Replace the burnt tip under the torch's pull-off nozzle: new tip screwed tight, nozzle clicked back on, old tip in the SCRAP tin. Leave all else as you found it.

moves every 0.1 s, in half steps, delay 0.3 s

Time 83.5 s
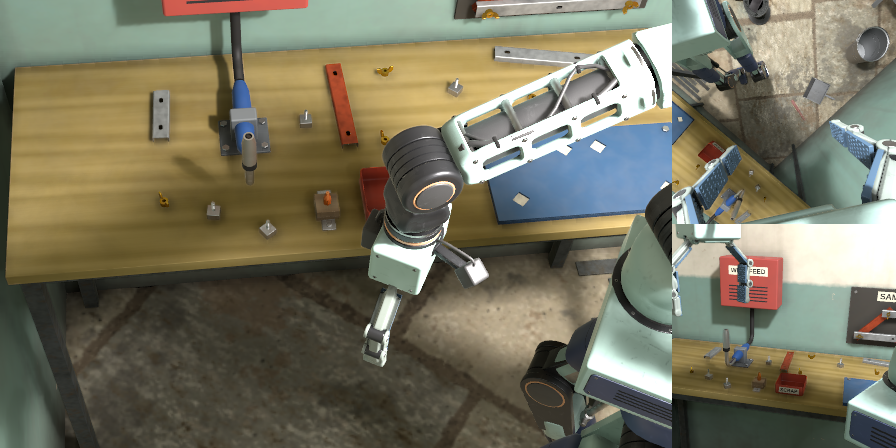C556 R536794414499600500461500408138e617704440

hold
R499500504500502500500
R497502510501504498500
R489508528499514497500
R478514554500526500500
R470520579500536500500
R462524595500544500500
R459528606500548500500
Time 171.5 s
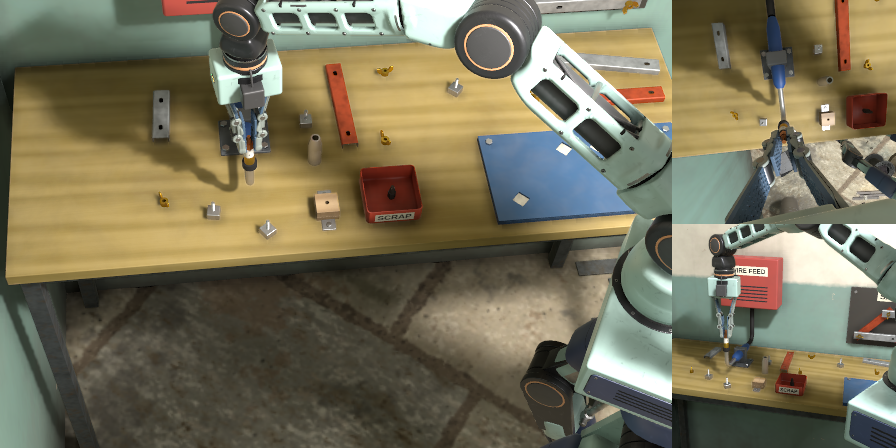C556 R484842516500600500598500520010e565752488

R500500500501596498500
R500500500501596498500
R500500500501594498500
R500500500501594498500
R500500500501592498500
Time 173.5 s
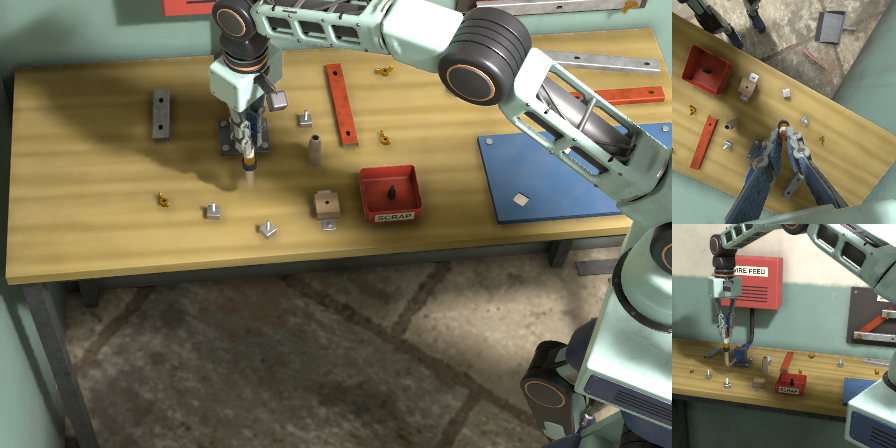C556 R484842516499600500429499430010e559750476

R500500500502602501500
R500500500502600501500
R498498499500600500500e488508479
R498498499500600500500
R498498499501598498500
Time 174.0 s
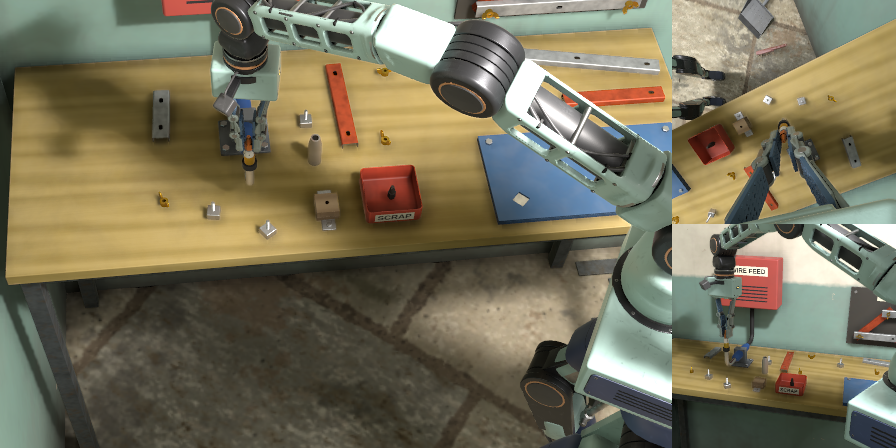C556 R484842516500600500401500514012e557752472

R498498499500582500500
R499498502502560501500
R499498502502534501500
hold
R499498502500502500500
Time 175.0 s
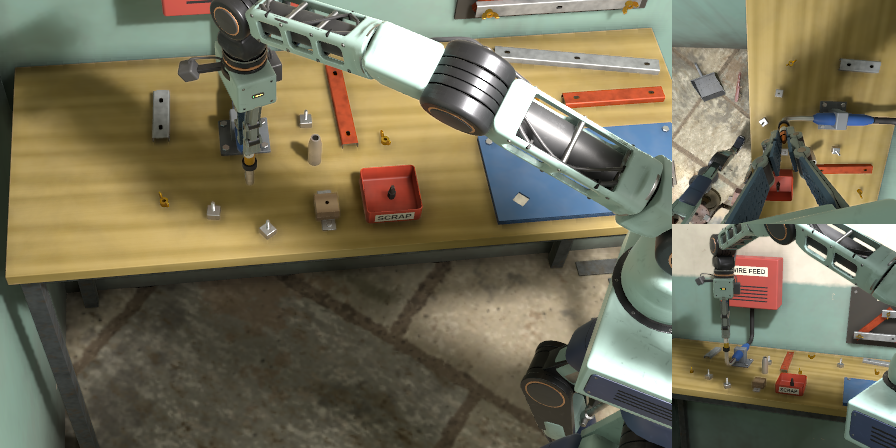C556 R484842516500600500459500591012e554754467

hold
hold
R500494500
R500482500
R500460500500494500500
R503444503500488500518
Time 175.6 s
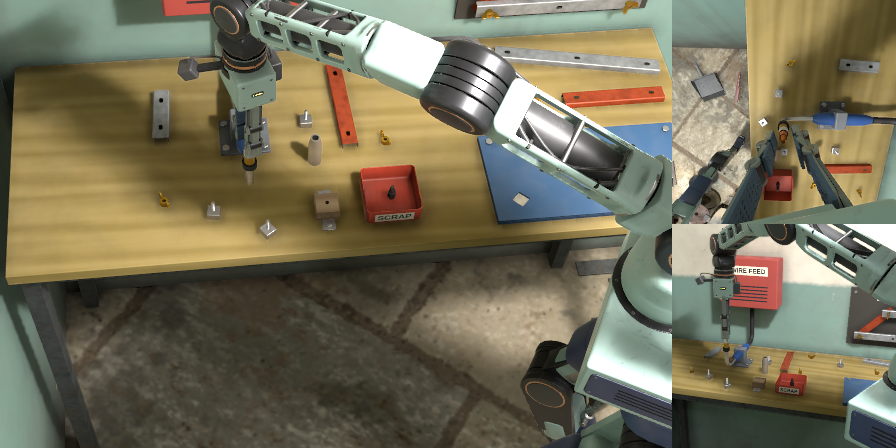C556 R484842516500600500459500591028e554754467

R520448517500484500500
R539466534500484500500
R560484555500482500500
R572498568498478499500
R576510571498476499500
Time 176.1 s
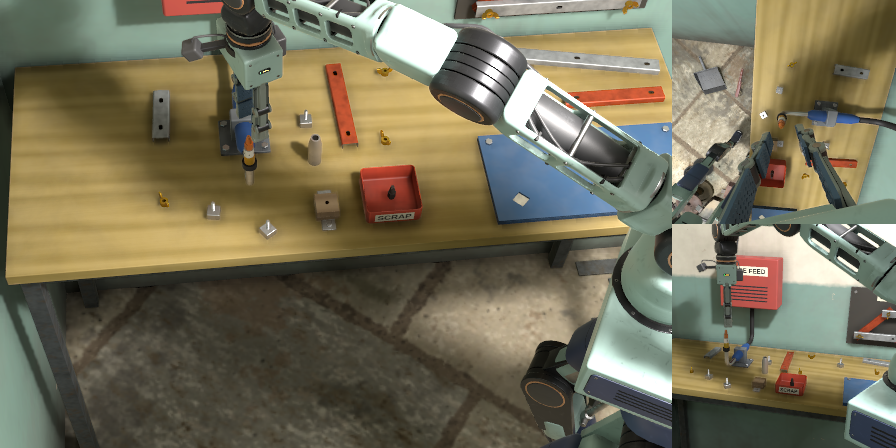C556 R487830518500600500451500587046e557749467

R571522565500476500500
R559550551500476500500
R541578537500478500500
R521598520501478498500
R508600507503478499500
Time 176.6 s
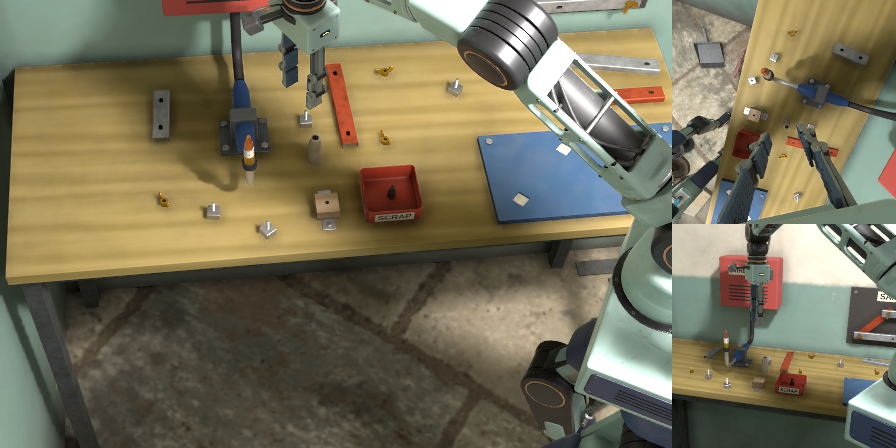C556 R506833536499600500433500575046e565742475

R502590501502482501500
R502570501500488500500
R500544500500494500500
R498522499
hold
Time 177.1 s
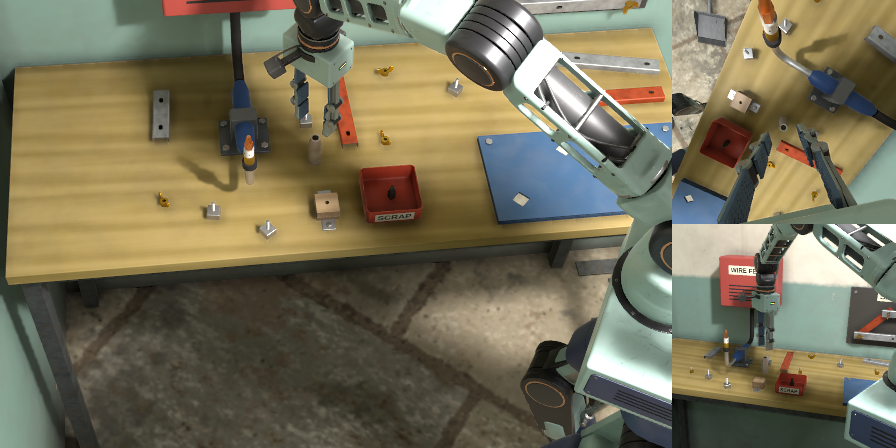C556 R510858540500600500420500561046e563749481

hold
R500500500
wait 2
R500506500
R500518500
R500542500
R502562501
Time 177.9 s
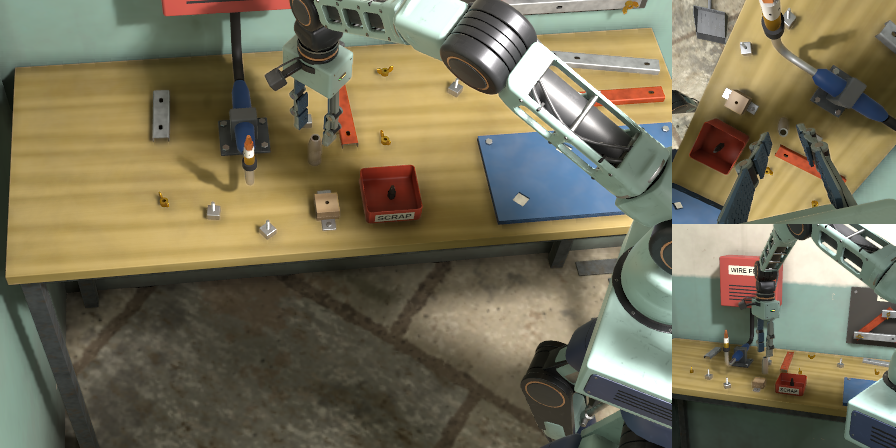C556 R510862540500600500419500559046e561752482

R503562499
R501550498
R500532500
R499518502
hold
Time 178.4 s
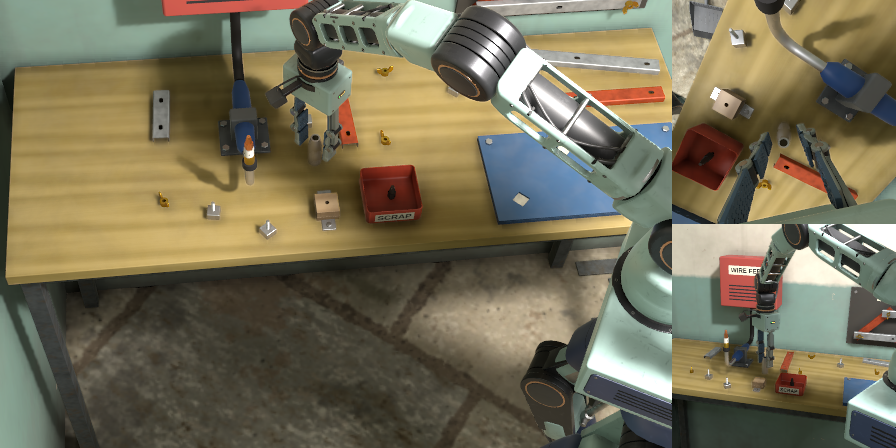C556 R510874540500600500419500559046e559758484

hold
R500500500500500500460
R500500500500500500460
R500500500500500500460
R500500500500500500467
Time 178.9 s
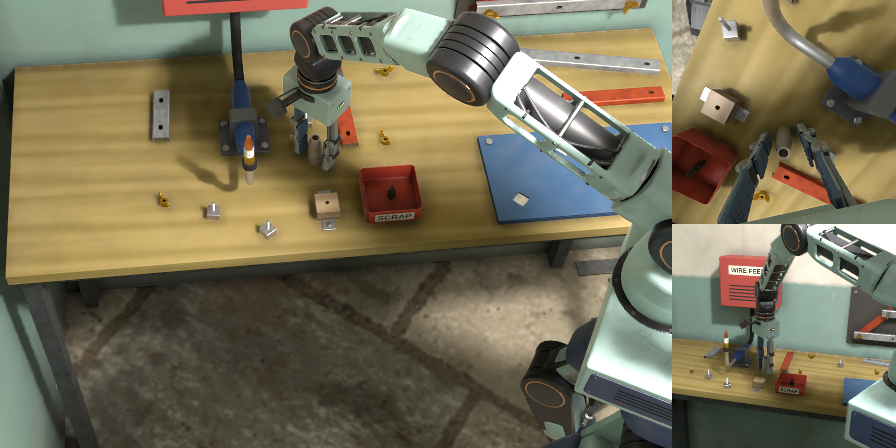C556 R510879540500600500419500559046e558761485

hold
hold
hold
hold
hold
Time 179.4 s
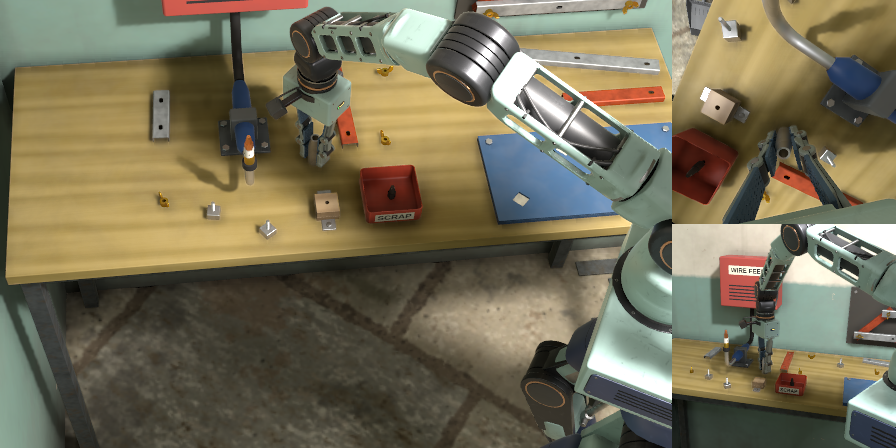C556 R510879540500600500419500559022e558761485

hold
R500492500
R500480500
R500454500
R500428500
R500408500
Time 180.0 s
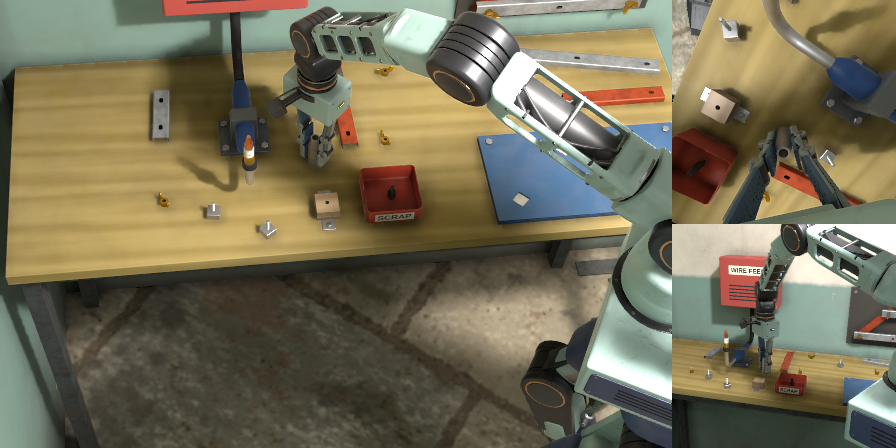C556 R510879540500600500419500559021e558761485

R501398498
R496392499
R493392496
R485398487
R472408476
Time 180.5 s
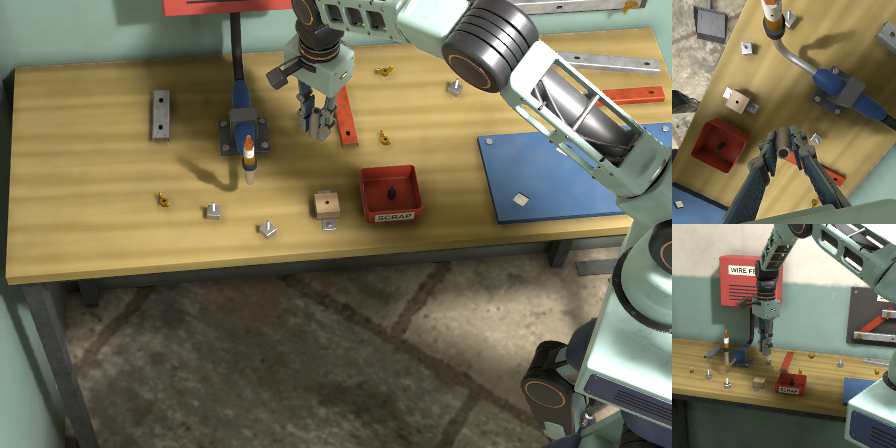C556 R510859540500600500419500559021e562749481

R453432457
R437458443
R427486434
R425500433
R435506441
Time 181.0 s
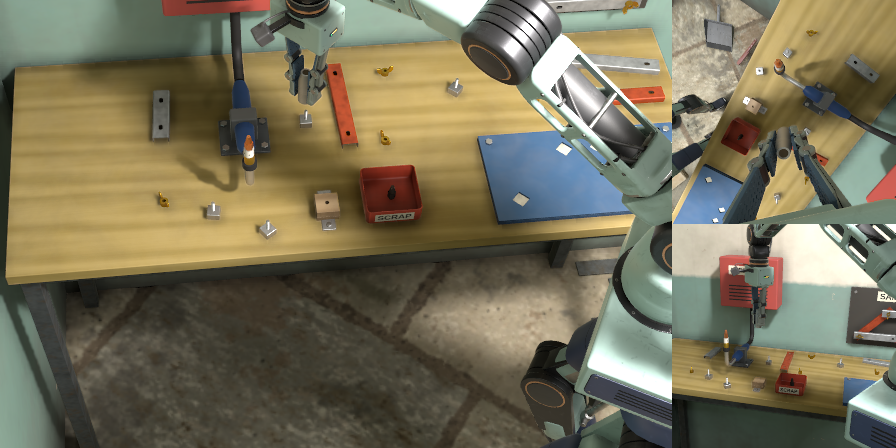C556 R504832534500600500419500559021e565741476

R450504454
R470502471
R483502486
R493500496
hold
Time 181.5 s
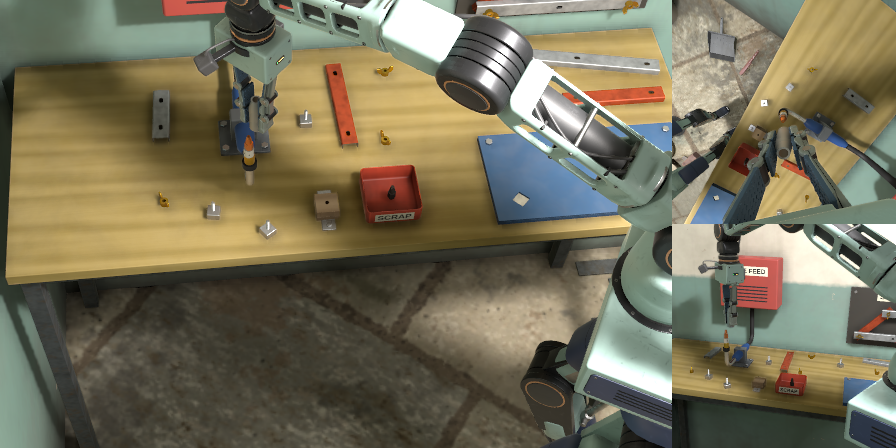C556 R486831518501600500420500559021e558748470

hold
hold
R500504500
R500512500
R502524501
R502532501
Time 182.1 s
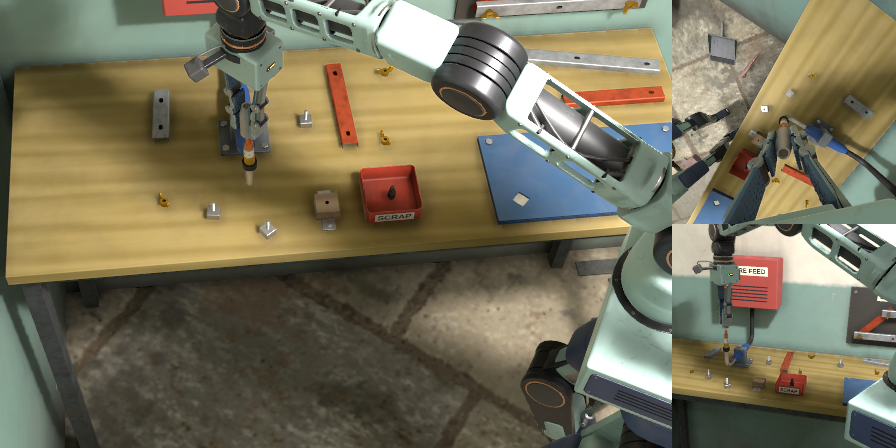C556 R484831516500600500420500559021e557750470

R500530500
R500526500
R500520500
R500514500
R500510500
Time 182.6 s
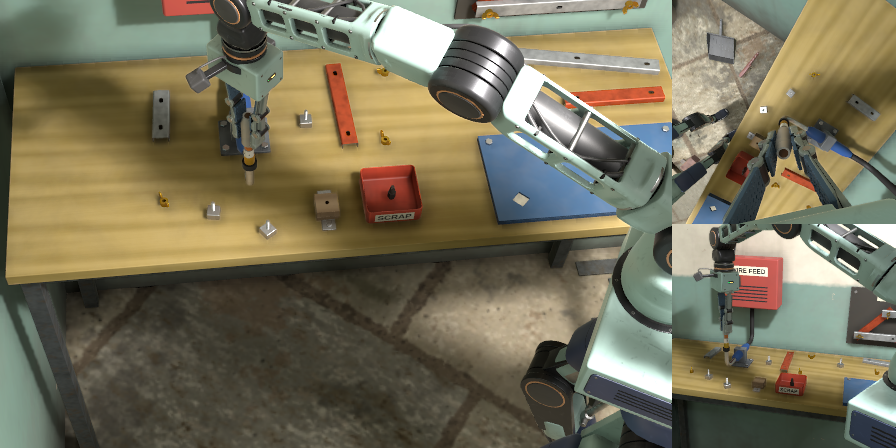C556 R484838516500600500419500559021e556751470

R500506500
hold
R500500500
hold
hold
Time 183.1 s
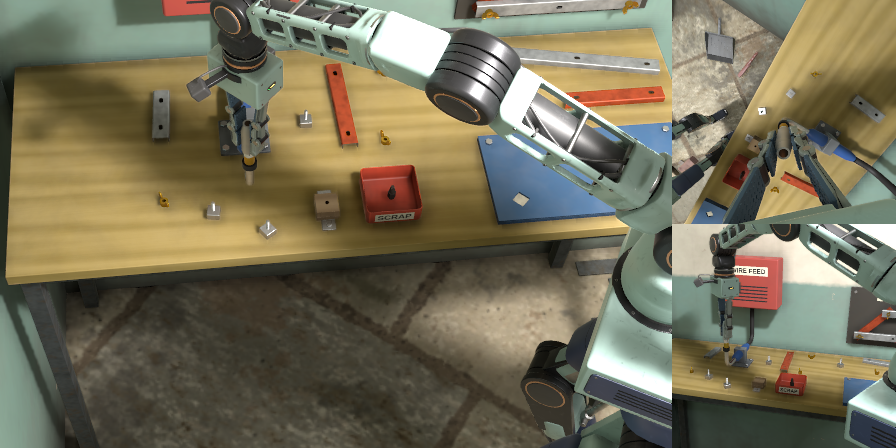C556 R484842516500600500419500559021e556753470

R500508500
R500516500
R500524500
R500526500
R500524500500504500500
R502522501500510500500
R499526502502520501500
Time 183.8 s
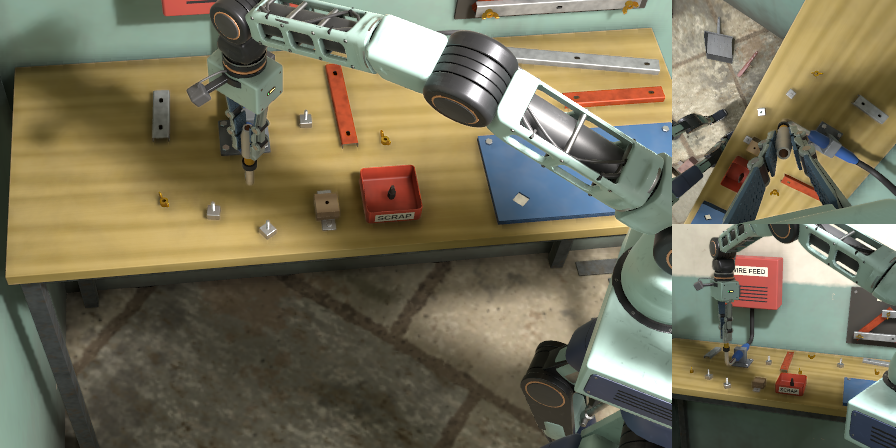C556 R484845516500600500419500559021e555754470

R499526502500528500500
R499526502500532500500e491514489
R499526502501534498500
R499526502501530498500
R499526502501522498500
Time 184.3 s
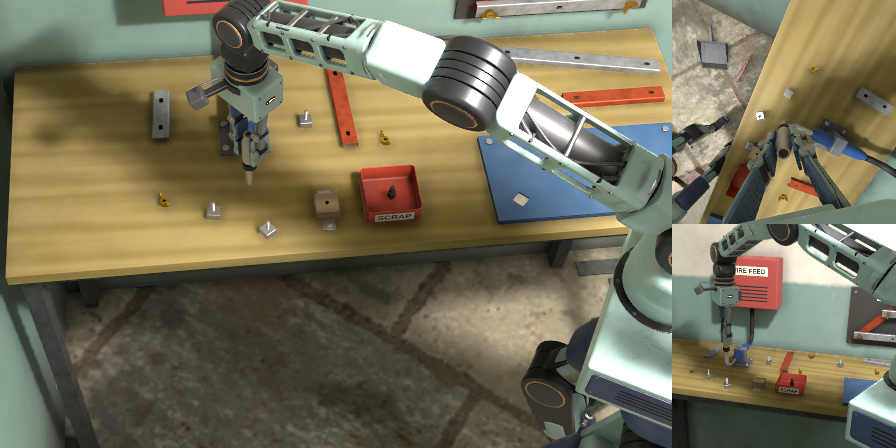C556 R484848516499600500428500569021e554755470

R499524502500514500500
R499524502
hold
R499524502501500498500
R499522502501498498500
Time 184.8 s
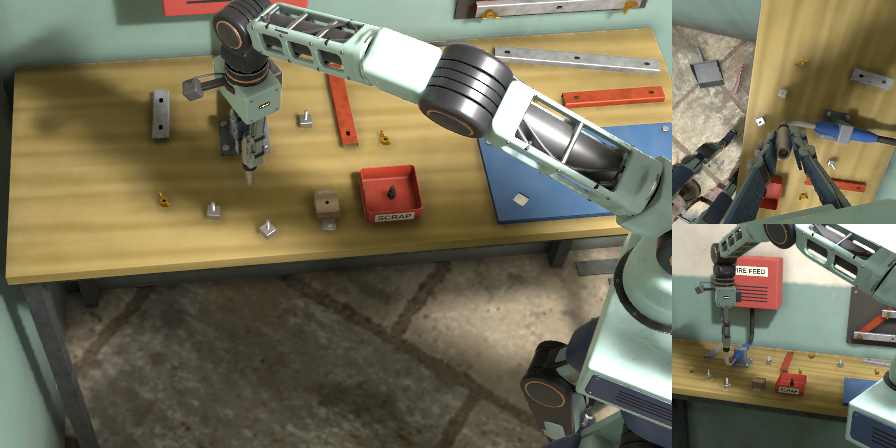C556 R484849516499600500445500584021e554756468

R499524502501490498500
R499526502501480498500
R499526502500470500500
R499528502498464499500
R499528502499464497500
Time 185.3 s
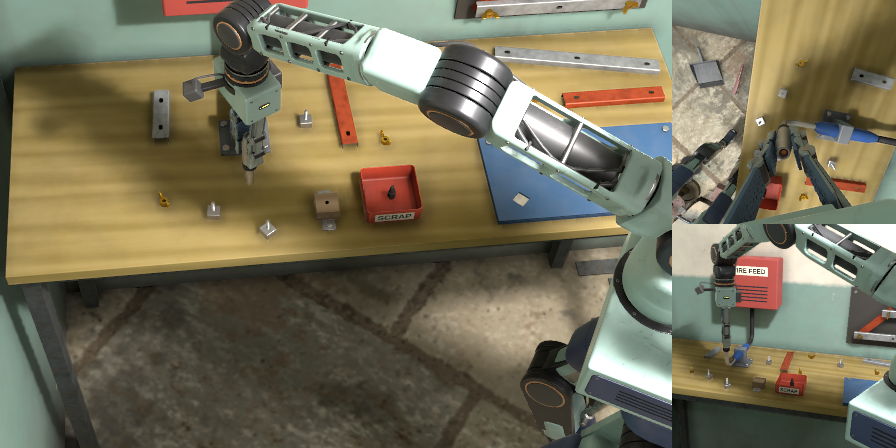C556 R484849516499600500443499582021e553756468

R499528502501464498500
R499528502500476500500
hold
hold
R499518502
